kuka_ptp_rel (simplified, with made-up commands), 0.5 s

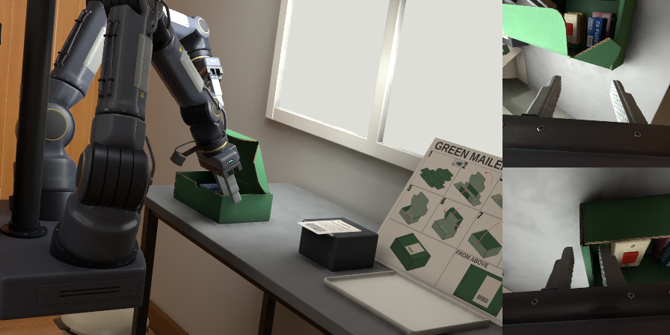R joints -75 46 -45 112 -5 21 40, 446 25 68, 48 2 -88, -4 100 0, 30. L joints -4 28 -33 68 31 92 -24, 515 285 220, 5 -60 -80, -3 80 -60, 60. Torso joints 425. Base. Camera -486 -1507 524, 52 82 -21, 85 -51 13

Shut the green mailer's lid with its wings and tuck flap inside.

R: PTP_REL {A1 17.11, A2 -19.30, A3 6.17, A4 0.67, A5 6.27, A6 8.82, A7 -21.98}
R: GRIP(0.1)
L: PTP_REL {A1 1.53, A2 -0.32, A3 1.31, A4 4.95, A5 3.73, A6 -2.33, A7 -2.43}
